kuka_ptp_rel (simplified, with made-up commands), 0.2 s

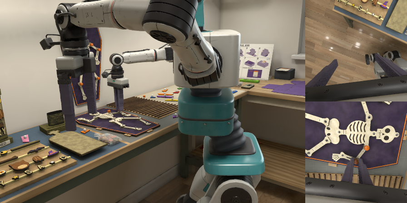R joints 75 59 -79 89 82 -88 -24, 492 -371 36, 0 0 -100, 80 -60 0, 15. L joints -13 117 27 114 118 -90 34, 360 362 237, 0 0 -100, 0 -100 0, 128. Torso joints 324. Base. Camera 31 1057 478, 19 -95 -27, -98 -18 -4

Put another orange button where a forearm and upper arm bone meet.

R: GRIP(29.8)
